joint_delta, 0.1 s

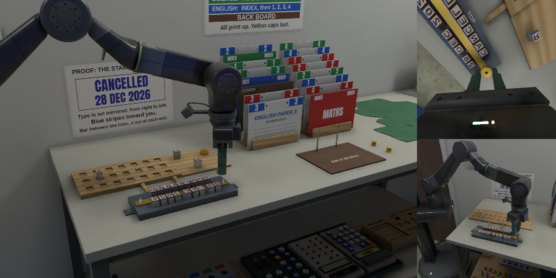R joints 33 65 41 0 74 -162, 616 -437 913, 0 0 -100, 78 63 0, 26. Torso joints 481. Base. Camera -112 -1001 1343, 72 60 -36, 64 -77 0

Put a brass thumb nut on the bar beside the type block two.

R505506497495496447474
